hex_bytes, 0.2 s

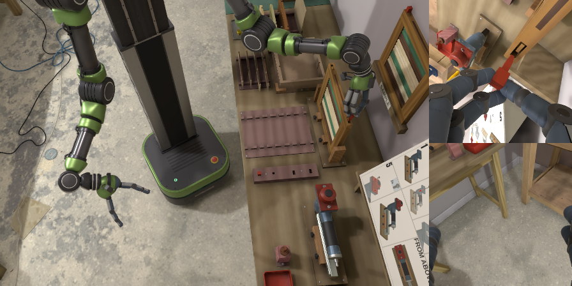R -382 1208 428, 68 56 -48, -61 6 -79, 126, tips 0 -75 146, 12 74 147, -12 74 147. L 422 1058 699, -11 81 -58, 83 39 39, 0, tips 0 8 144, 12 -14 147, -12 0 144. Base. Camera 1395, -6 87 49, 100 7 0

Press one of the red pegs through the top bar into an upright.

8008008008008008000008008008008008008008008008008027EF805800800800FFF800800800800800800800800800800800800
